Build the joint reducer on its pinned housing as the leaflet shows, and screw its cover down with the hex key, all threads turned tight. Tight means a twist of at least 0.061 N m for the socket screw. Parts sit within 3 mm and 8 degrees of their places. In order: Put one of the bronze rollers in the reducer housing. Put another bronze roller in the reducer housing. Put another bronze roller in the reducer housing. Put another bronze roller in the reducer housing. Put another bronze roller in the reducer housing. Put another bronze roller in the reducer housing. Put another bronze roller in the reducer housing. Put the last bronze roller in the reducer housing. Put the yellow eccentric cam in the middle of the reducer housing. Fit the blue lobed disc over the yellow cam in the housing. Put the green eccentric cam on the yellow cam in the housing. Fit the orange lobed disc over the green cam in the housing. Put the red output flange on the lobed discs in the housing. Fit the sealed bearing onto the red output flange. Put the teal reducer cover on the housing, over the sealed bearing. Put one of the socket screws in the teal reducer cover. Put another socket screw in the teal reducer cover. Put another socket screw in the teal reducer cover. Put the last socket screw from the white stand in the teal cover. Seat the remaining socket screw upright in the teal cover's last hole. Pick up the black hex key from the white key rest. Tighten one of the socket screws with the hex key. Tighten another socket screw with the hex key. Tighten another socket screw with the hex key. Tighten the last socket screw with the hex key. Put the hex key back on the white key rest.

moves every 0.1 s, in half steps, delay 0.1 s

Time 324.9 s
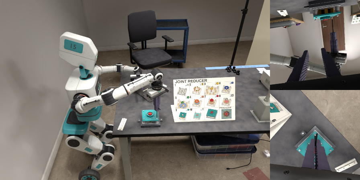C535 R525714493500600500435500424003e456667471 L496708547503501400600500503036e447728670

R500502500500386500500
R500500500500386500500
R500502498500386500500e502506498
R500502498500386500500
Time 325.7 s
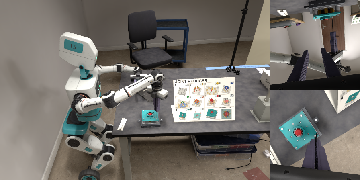C535 R525714493500600500587500450003e457670470 L496707547503501400600500503036e447728670

R500502500500386500500
R500502498500386500500e500504498
R502502500500386498500
R502500502500384498500
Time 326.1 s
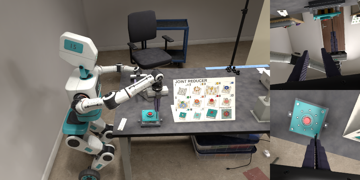C535 R525714493500600500594500535003e458672469 L496708547503501400600500503036e447728670

R500502500500384500500e504504500
R500502500500386500500
R500500502500394500500
R500500500500434500500
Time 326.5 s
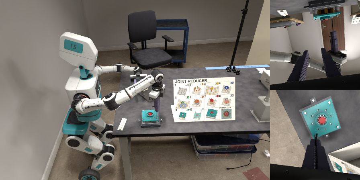C535 R525715493500600500534500594003e459673469 L496708547503501400600500503036e447728670

R500500500500478500500
hold
R500500500500500500500
hold
R500502500
R502504500
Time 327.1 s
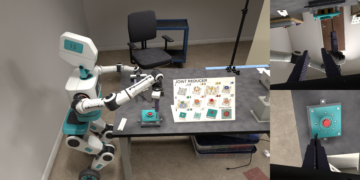C535 R525715493500600500525500597003e459674469 L496708547503501400600500503036e447728670

R502506500
R500508500
hold
hold
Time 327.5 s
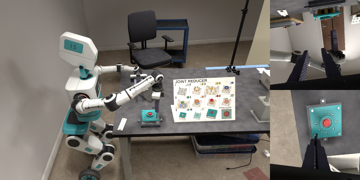C535 R525716493500600500525500597003e459674468 L496708547503501400600500503036e447728670

R500502500500550500500e496492500
R498500500500598500500
R498500500500614500500
R498500500502616502500e498492500
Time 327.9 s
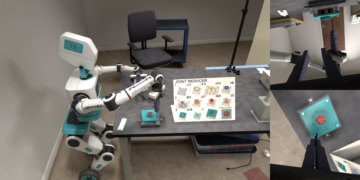C535 R525716493501600500575500566003e458673468 L496708547503501400600500503036e447728670

R500500500502616502500
R498500502500616502500
R498500502500616500500e496492502
R498500502500616500500
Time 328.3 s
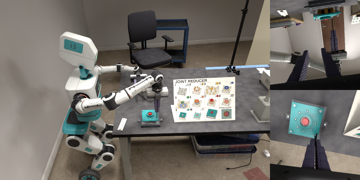C535 R525716493500600499599500483003e457671468 L496708547503501400600500503036e447728670

R500500502502616500500
R500500502502616500500e498492500
R500500502502616500500
R500500502502616500500e496490502
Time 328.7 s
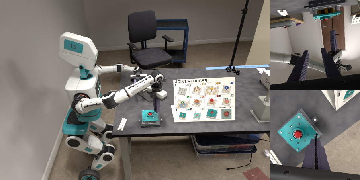C535 R525716493500600500549500413003e457670469 L496707547503501400600500503036e447728670

R500500502502616500500
R502500502500614500500
R502500502500614500500e496490504
R500500500500616500500
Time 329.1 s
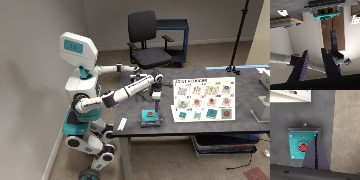C535 R525716493500600499463499407003e456668470 L496707547503501400600500503036e447728670

R500500500502616500500
R500500500502616500500e494490500
R500500500500616500500
R500500502498616500500
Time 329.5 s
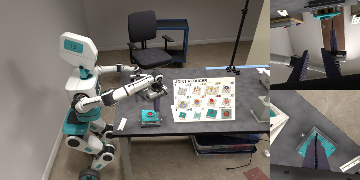C535 R525716493500600500405500470003e455666470 L496708547503501400600500503036e447728670

R502500500500616500500e496488506
R500500500502616500500
R500500500500616500500
R500500500500606500500e497488508
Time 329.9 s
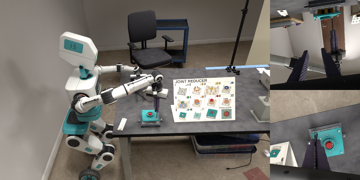C535 R525716493500600500417500556003e455664471 L496708547503501400600500503036e447728670

R500490500500560500500
R500482500500504500500
R500482500500446500500
R498494500500404500500
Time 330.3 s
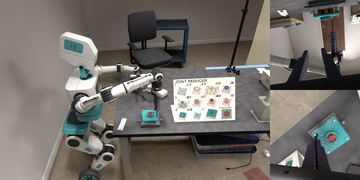C535 R525713493500600500421500562003e454663473 L496707547503501400600500503036e447728670

R500500500500388500500e504508498
R500500500500386500500
R498500500498386500500
R500502498498386500500e504508496
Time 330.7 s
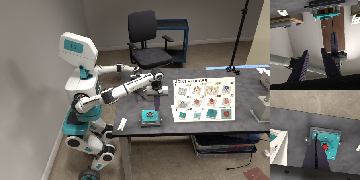C535 R525713493500600500402500480003e455666471 L496708547503501400600500503036e447728670

R500502498500386500500
R498502500500386500500e502506496
R500502500500384500500
R500500500500384500500
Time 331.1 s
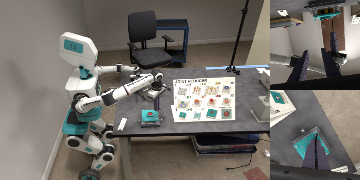C535 R525714493500600500453500412003e456667471 L496708547503501400600500503036e447728670

R500502498500386500500e502506496
R500502498500386500500
R500500500498386498500
R500502500498386498500e502506496
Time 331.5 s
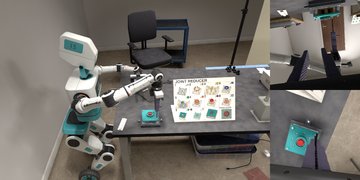C535 R525714493500600500538500408003e457669469 L496708547503501400600500503036e447728670

R500502500500384500500
R500502500500384500500
R502502500500386500500e502504500
R502500500500386500500
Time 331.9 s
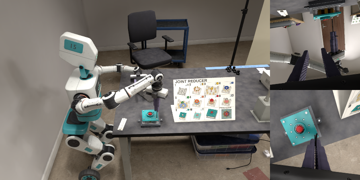C535 R525715493500600500596500471003e457671469 L496708547503501400600500503036e447728670

R500500500500386498500
R500502500500386498500e500502496
R502502500500384500500
R502500502500384500500
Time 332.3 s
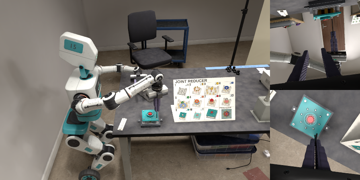C535 R525715493500600500583500556003e458672469 L496708547503501400600500503036e447728670

R500502500500386500500
R500500500500394498500e502502498
R500502500500434498500
R500500500500478500500
